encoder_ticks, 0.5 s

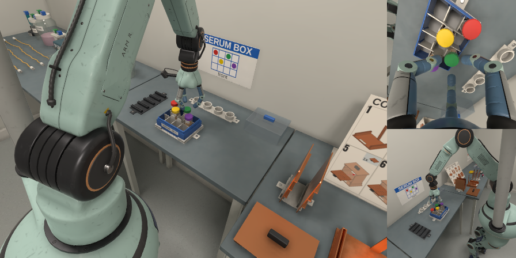R joints -27 29 105 -3 40 20, 416 228 110, -2 1 -100, 99 17 -2, 42, tips 0 -29 147, 25 14 147, -25 15 147. Torso joints 281. Base. Camera -40 -302 601, 51 55 -67, 75 -66 3
1738,2383,3242,2008,2499,2275,42,0,-29,147,25,14,147,-25,15,147,281,0,0,2048

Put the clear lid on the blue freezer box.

1861,2391,3135,2026,2590,2229,42,0,-28,147,24,14,147,-25,15,147,281,0,0,2048
